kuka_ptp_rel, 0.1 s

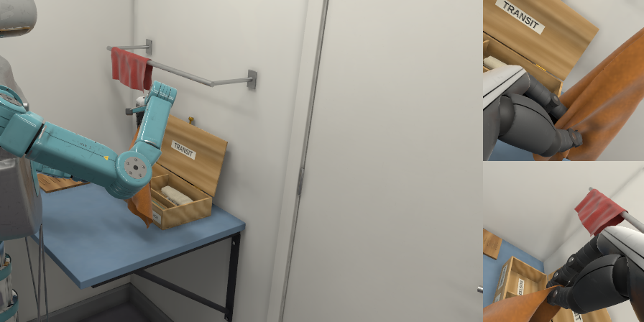R joints 61 15 -45 94 80 -68 -24, 464 62 1181, 5 37 -93, 12 92 38, 0, tips 14 40 125, 22 49 125, 3 47 126. L joints -3 28 -42 118 -41 -38 145, 417 71 990, 56 -78 -28, -79 -60 9, 0, tips 15 -37 125, 22 -49 125, 4 -50 126. Torso joints 425. Base. Camera -52 -1382 1675, 49 80 -36, 87 -49 9

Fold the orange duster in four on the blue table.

L: GRIP(0.5)
L: SET_index({index_x -0.2, index_y -1.1, index_z 0.6})
